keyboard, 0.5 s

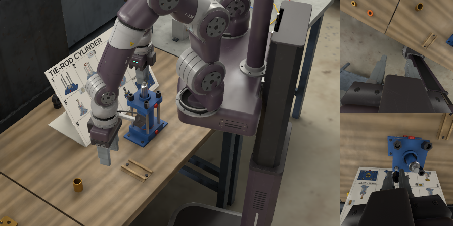R -91 1116 1395, 1 100 1, -38 1 -92, 16. L -161 1019 954, 0 100 0, 29 0 96, 46. Base. Camera 1321, 0 67 74, 100 0 0

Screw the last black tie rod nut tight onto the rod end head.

R> d1 f1 w1 x16
